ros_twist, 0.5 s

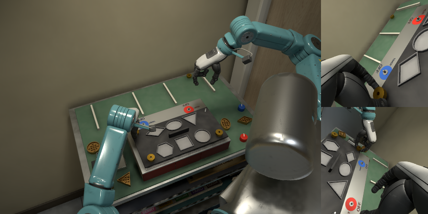R 492 -172 1055, 1 0 -100, 64 77 0, 26, tips 15 19 124, 15 75 126, 6 44 74. L 570 106 941, 0 0 -100, -76 65 0, 12, tips 15 -28 124, 15 -65 125, 7 -45 63. Base. Camera 67 408 1683, 52 -44 -73, -67 -74 -3

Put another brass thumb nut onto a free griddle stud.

right_twist: {linear: {x: 0.112, y: -0.087, z: -0.066}, angular: {x: 0.00, y: 0.00, z: -0.41}}
right_gripper: {position: 0.027}
right_thumb: {thumb_x: 0.000, thumb_y: 0.000, thumb_z: 0.000}
right_index: {index_x: 0.000, index_y: 0.000, index_z: 0.000}
right_middle: {middle_x: 0.000, middle_y: 0.000, middle_z: 0.000}
left_twist: {linear: {x: -0.023, y: 0.019, z: 0.095}, angular: {x: 0.00, y: 0.00, z: -0.27}}
left_gripper: {position: 0.020}
left_thumb: {thumb_x: 0.000, thumb_y: 0.009, thumb_z: 0.000}
left_index: {index_x: 0.000, index_y: -0.012, index_z: 0.000}
left_middle: {middle_x: 0.000, middle_y: 0.002, middle_z: 0.010}
cmd_vel: {linear: {x: 0.000, y: 0.000}, angular: {z: 0.000}}
